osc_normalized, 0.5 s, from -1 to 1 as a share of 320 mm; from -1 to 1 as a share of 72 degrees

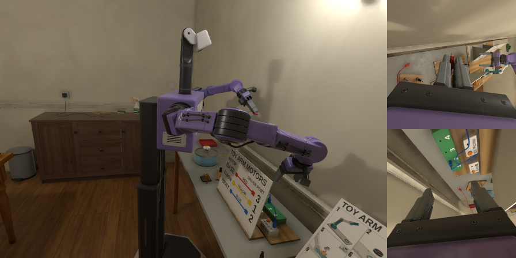R 539 -183 1023, -11 53 -84, -98 -21 0, 75. L 437 264 1214, 59 -47 -65, -1 -82 58, 11. Base. Camera 248 -1018 1442, -13 95 -28, 99 16 6

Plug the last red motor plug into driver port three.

[0.000, 0.000, 0.000, 0.000, 0.000, 0.000, -0.60, 0.024, -0.076, 0.394, -0.243, 0.154, 0.315, 1.00, 0.000, 0.000, 0.000]
